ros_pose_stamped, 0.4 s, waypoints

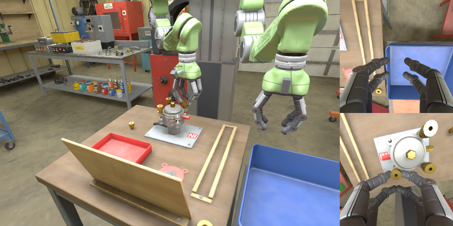R 358 42 950, 0 0 -100, -17 -99 0, 15, tips 18 -16 146, 18 16 146, -18 5 143, -18 -5 142. L 482 337 980, 0 0 -100, 0 100 0, 32, tips 18 24 146, 18 -24 146, -18 -24 146, -18 24 146. Base. Camera 975 296 1251, -78 -42 -47, -45 89 -5
right_pose: {position: {x: 0.3580, y: 0.0418, z: 0.9497}, orientation: {x: 0.996, y: -0.084, z: 0.000, w: 0.000}}
right_gripper: {position: 0.0153}
right_thumb: {thumb_x: 0.0182, thumb_y: -0.0155, thumb_z: 0.1462}
right_index: {index_x: 0.0184, index_y: 0.0157, index_z: 0.1458}
right_middle: {middle_x: -0.0184, middle_y: 0.0053, middle_z: 0.1427}
right_ring: {ring_x: -0.0184, ring_y: -0.0054, ring_z: 0.1424}
left_pose: {position: {x: 0.4819, y: 0.3365, z: 0.9802}, orientation: {x: 0.002, y: 1.000, z: 0.000, w: 0.000}}
left_gripper: {position: 0.0317}
left_thumb: {thumb_x: 0.0184, thumb_y: 0.0241, thumb_z: 0.1465}
left_index: {index_x: 0.0184, index_y: -0.0236, index_z: 0.1463}
left_middle: {middle_x: -0.0184, middle_y: -0.0236, middle_z: 0.1463}
left_ring: {ring_x: -0.0184, ring_y: 0.0235, ring_z: 0.1463}
base: {forward: 0.0000, left: 0.0000, turn_left: 0.000}

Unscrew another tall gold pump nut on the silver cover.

right_pose: {position: {x: 0.3593, y: 0.0334, z: 0.9566}, orientation: {x: 0.985, y: 0.170, z: -0.001, w: -0.002}}
right_gripper: {position: 0.0009}
right_thumb: {thumb_x: 0.0182, thumb_y: -0.0018, thumb_z: 0.1403}
right_index: {index_x: 0.0194, index_y: -0.0021, index_z: 0.1381}
right_middle: {middle_x: -0.0184, middle_y: -0.0026, middle_z: 0.1388}
right_ring: {ring_x: -0.0184, ring_y: 0.0024, ring_z: 0.1385}
left_pose: {position: {x: 0.4820, y: 0.3365, z: 0.9802}, orientation: {x: 0.002, y: 1.000, z: 0.000, w: 0.000}}
left_index: {index_x: 0.0184, index_y: -0.0237, index_z: 0.1464}
left_middle: {middle_x: -0.0184, middle_y: -0.0237, middle_z: 0.1464}
left_ring: {ring_x: -0.0184, ring_y: 0.0237, ring_z: 0.1464}
